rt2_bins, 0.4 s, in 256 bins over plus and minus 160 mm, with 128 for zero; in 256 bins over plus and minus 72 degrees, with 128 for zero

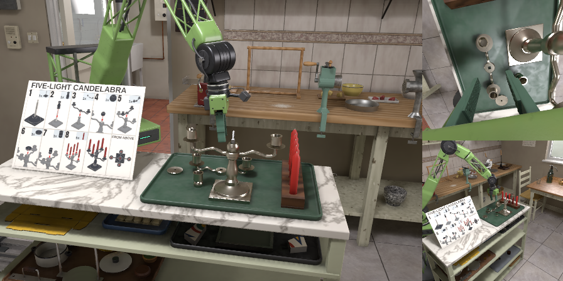R 794 56 132, 10 5 -99, 69 -72 3, 52. Base. Camera 1585 -669 511, -71 61 -34, 65 76 1

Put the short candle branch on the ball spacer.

0 121 131 91 123 136 132 128 128 128 128
